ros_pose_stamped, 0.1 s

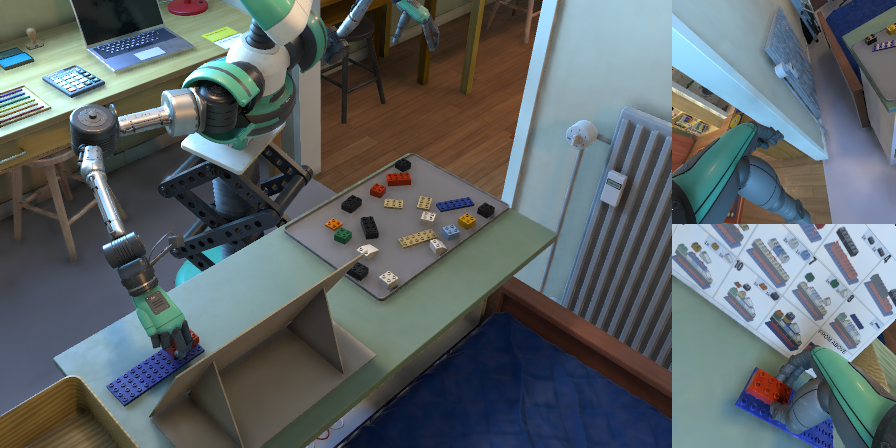R 240 -719 39, -1 1 -100, 91 -40 -1, 26, tips 15 26 124, 23 66 125, 6 67 125, -10 42 56, -22 42 51. L 361 436 214, 0 0 -100, -100 0 0, 96, tips 15 12 123, 21 -106 124, 4 -106 125, -13 -107 122, -28 -104 102. Base. Camera 876 -1442 1115, -29 71 -64, 92 38 1
right_pose: {position: {x: 0.2395, y: -0.7187, z: 0.0387}, orientation: {x: -0.838, y: -0.546, z: 0.003, w: 0.006}}
right_gripper: {position: 0.0256}
right_thumb: {thumb_x: 0.0148, thumb_y: 0.0257, thumb_z: 0.1239}
right_index: {index_x: 0.0233, index_y: 0.0659, index_z: 0.1252}
right_middle: {middle_x: 0.0061, middle_y: 0.0666, middle_z: 0.1248}
right_ring: {ring_x: -0.0104, ring_y: 0.0421, ring_z: 0.0563}
right_little: {little_x: -0.0220, little_y: 0.0422, little_z: 0.0512}
left_pose: {position: {x: 0.3613, y: 0.4363, z: 0.2143}, orientation: {x: 0.707, y: -0.707, z: 0.000, w: 0.000}}
left_gripper: {position: 0.0960}
left_thumb: {thumb_x: 0.0150, thumb_y: 0.0120, thumb_z: 0.1231}
left_index: {index_x: 0.0211, index_y: -0.1057, index_z: 0.1242}
left_middle: {middle_x: 0.0040, middle_y: -0.1062, middle_z: 0.1253}
left_ring: {ring_x: -0.0125, ring_y: -0.1069, ring_z: 0.1215}
left_little: {little_x: -0.0281, little_y: -0.1044, little_z: 0.1022}
base: {forward: 0.0000, left: 0.0000, turn_left: 0.000}

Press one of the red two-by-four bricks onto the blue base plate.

right_pose: {position: {x: 0.2385, y: -0.7178, z: 0.0364}, orientation: {x: -0.838, y: -0.546, z: 0.003, w: 0.006}}
right_gripper: {position: 0.0107}
right_thumb: {thumb_x: 0.0188, thumb_y: 0.0573, thumb_z: 0.1121}
right_index: {index_x: 0.0218, index_y: 0.0499, index_z: 0.1196}
right_middle: {middle_x: 0.0055, middle_y: 0.0523, middle_z: 0.1192}
right_ring: {ring_x: -0.0106, ring_y: 0.0423, ring_z: 0.0562}
right_little: {little_x: -0.0215, little_y: 0.0418, little_z: 0.0513}
left_pose: {position: {x: 0.3615, y: 0.4365, z: 0.2141}, orientation: {x: 0.707, y: -0.707, z: 0.000, w: 0.000}}
base: {forward: -0.0001, left: -0.0002, turn_left: 0.000}
